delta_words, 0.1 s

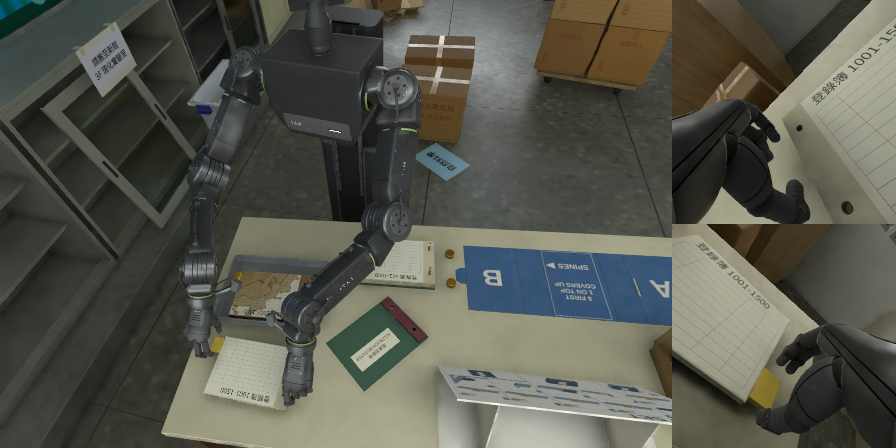R -375 897 407, 0 100 1, -21 1 -98, 46, tips 12 10 104, 19 69 105, 5 68 105, -8 33 55, -18 33 50. L -166 913 300, 0 100 0, 21 0 98, 28, tips 13 -11 90, 13 -67 92, 5 -36 62, -8 -34 56, -18 -33 50. Base. Camera 1720, -6 76 64, 100 8 0

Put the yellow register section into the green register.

R right 1 down 17 tipaway 0 close 1t500500500i500500500m500500500l500500500 L down 17 away 1 tipaway 0 open 1t501500500i500500499m500500500r500500500l500500500 B500500500
